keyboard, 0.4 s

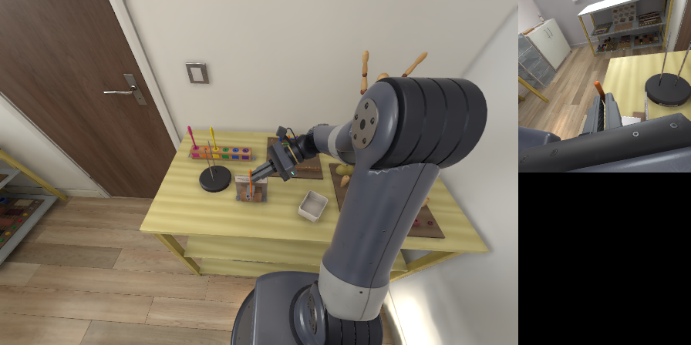R -14 463 374, -85 45 -26, -29 0 96, 6. Base. Head 4 50. Camera 662, 0 77 64, 100 0 0

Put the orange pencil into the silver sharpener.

> w1 z15
